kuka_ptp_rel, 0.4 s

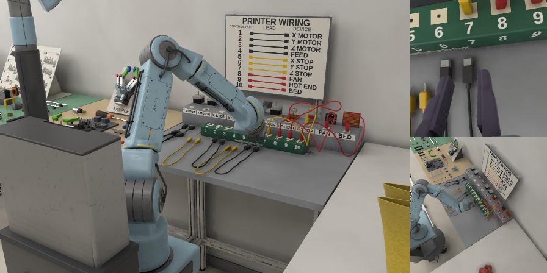R joints -27 35 -56 116 94 47 61, 628 -89 915, 73 6 -68, 9 -100 0, 28. Torso joints 400. Base. Camera -644 -628 1419, 80 49 -34, 52 -86 -1

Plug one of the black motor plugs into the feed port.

PTP_REL {A1 -3.42, A2 5.56, A3 -0.61, A4 0.94, A5 11.47, A6 -3.38, A7 -0.19}
GRIP(24.6)
